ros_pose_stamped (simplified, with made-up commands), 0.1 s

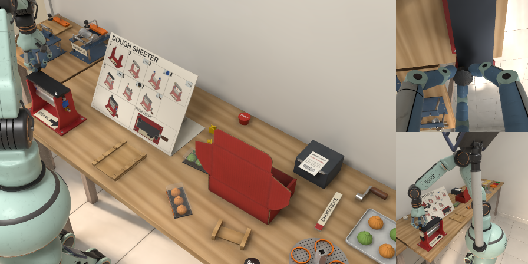R 317 285 1034, 0 1 -100, -73 69 1, 22, tips 0 -18 146, 18 10 146, -16 10 146. Base. Camera -561 -1027 2076, 60 41 -69, 56 -83 0
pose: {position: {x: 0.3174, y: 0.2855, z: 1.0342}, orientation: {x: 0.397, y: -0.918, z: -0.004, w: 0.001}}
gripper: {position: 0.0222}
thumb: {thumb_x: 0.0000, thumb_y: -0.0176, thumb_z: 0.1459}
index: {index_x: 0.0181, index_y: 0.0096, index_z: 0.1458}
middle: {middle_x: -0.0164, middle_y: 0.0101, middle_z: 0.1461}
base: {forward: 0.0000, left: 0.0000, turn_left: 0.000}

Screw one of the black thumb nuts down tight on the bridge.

pose: {position: {x: 0.3170, y: 0.2861, z: 1.0352}, orientation: {x: 0.168, y: -0.986, z: -0.004, w: 0.002}}
gripper: {position: 0.0072}
thumb: {thumb_x: 0.0000, thumb_y: 0.0023, thumb_z: 0.1350}
index: {index_x: -0.0077, index_y: -0.0035, index_z: 0.1295}
middle: {middle_x: 0.0076, middle_y: -0.0049, middle_z: 0.1301}
base: {forward: 0.0000, left: -0.0001, turn_left: 0.000}
